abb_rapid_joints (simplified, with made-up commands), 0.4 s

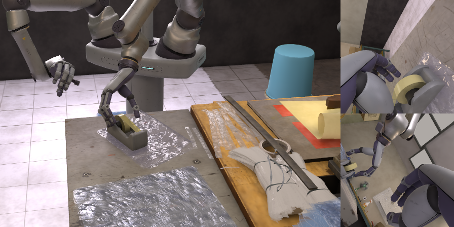R joints 18 66 118 122 93 132, 530 -67 72, 88 33 -33, 9 57 82, 21, tips 17 33 137, 24 70 138, 6 70 138, -11 31 88. L joints -8 43 97 67 -25 -121, 620 213 67, 30 48 -82, -84 54 1, 81, tips 17 -3 137, 27 -99 138, 6 -100 138, -16 -100 134. Camera 1826 848 804, -82 -33 -47, -38 93 2
T_ROB_R: MoveAbsJ [18.0,66.3,117.8,121.7,92.5,132.0], v10, fine, tool0;
T_ROB_R: g_MoveTo 20.7;
T_ROB_R: Set_thumb [16.7,33.1,136.6];
T_ROB_R: Set_index [24.2,70.4,137.8];
T_ROB_R: Set_middle [5.5,70.0,137.6];
T_ROB_R: Set_ring [-10.9,30.7,88.0];
T_ROB_L: MoveAbsJ [-7.9,43.4,97.5,66.9,-24.8,-121.3], v10, fine, tool0;
T_ROB_L: g_MoveTo 80.5;
T_ROB_L: Set_thumb [16.5,-2.9,137.0];
T_ROB_L: Set_index [26.9,-99.4,138.3];
T_ROB_L: Set_middle [5.5,-100.4,138.3];
T_ROB_L: Set_ring [-16.2,-100.4,133.7];

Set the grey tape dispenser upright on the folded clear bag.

T_ROB_R: g_MoveTo 21.2;
T_ROB_R: Set_thumb [16.8,33.6,136.4];
T_ROB_R: Set_index [24.2,70.6,138.0];
T_ROB_R: Set_middle [5.5,70.0,137.8];
T_ROB_R: Set_ring [-10.9,30.5,88.2];
T_ROB_L: MoveAbsJ [-8.7,33.8,98.6,86.6,-23.3,-142.0], v200, fine, tool0;
T_ROB_L: g_MoveTo 80.3;
T_ROB_L: Set_thumb [16.7,-2.5,136.9];
T_ROB_L: Set_index [27.0,-99.2,138.4];
T_ROB_L: Set_middle [5.5,-100.9,138.3];
T_ROB_L: Set_ring [-16.3,-100.3,133.6];
